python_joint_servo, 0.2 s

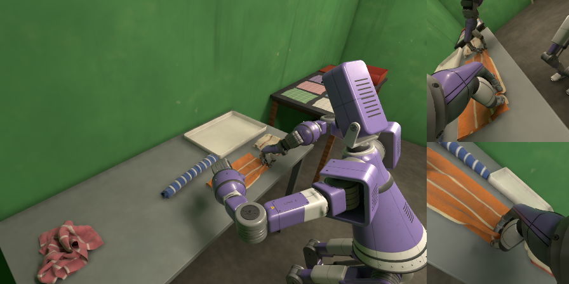R joints 100 45 -84 128 37 -85 80, 476 -91 859, 0 0 -100, 100 4 0, 18, tips 15 30 125, 21 62 125, 4 62 125, -12 63 121. L joints 100 62 -78 101 110 -64 -60, 467 193 859, 0 0 -100, 0 100 0, 12, tips 16 -33 124, 21 -60 125, 4 -60 125, -13 -60 122. Torso joints 374. Base. Camera 18 922 1702, 53 -64 -56, -75 -66 5
right.servo_j([1.738, 0.780, -1.461, 2.227, 0.643, -1.489, 1.396])
right.gripper.move(0.018)
right.move_thumb(0.015, 0.030, 0.125)
right.move_index(0.021, 0.062, 0.125)
right.move_middle(0.004, 0.062, 0.125)
right.move_ring(-0.012, 0.063, 0.121)
left.servo_j([1.740, 1.079, -1.355, 1.768, 1.928, -1.121, -1.040])
left.gripper.move(0.012)
left.move_thumb(0.016, -0.033, 0.124)
left.move_index(0.021, -0.060, 0.125)
left.move_middle(0.004, -0.060, 0.125)
left.move_ring(-0.013, -0.060, 0.122)
torso.move(0.374)
base.move(0.000, 0.000, 0.000)

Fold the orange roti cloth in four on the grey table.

right.servo_j([1.734, 0.784, -1.461, 2.241, 0.639, -1.497, 1.403])
right.gripper.move(0.022)
right.move_thumb(0.015, 0.027, 0.124)
right.move_index(0.021, 0.066, 0.125)
right.move_middle(0.004, 0.067, 0.125)
right.move_ring(-0.013, 0.067, 0.121)
left.servo_j([1.738, 1.084, -1.353, 1.766, 1.931, -1.123, -1.046])
left.gripper.move(0.019)
left.move_thumb(0.015, -0.030, 0.124)
left.move_index(0.021, -0.065, 0.125)
left.move_middle(0.004, -0.065, 0.125)
left.move_ring(-0.013, -0.065, 0.122)
